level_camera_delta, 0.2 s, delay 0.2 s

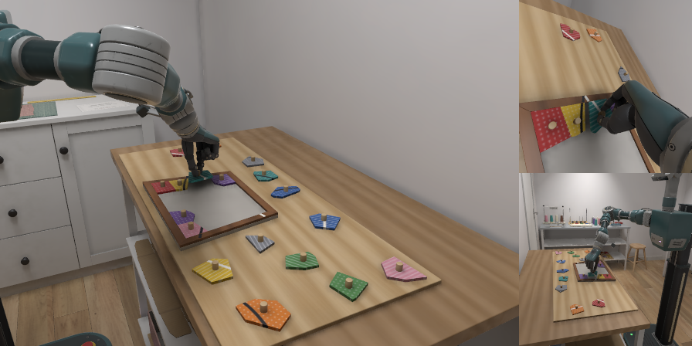R -163 401 1009, 0 100 0, 40 0 92, 1, tips 15 34 124, 16 57 126, 6 43 70, -10 41 62, -22 39 56. Base. Camera 460, 0 38 93, 100 1 0

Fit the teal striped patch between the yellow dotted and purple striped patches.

R500506499499500500499t500504499i500495499m500500500r500500500l500500500
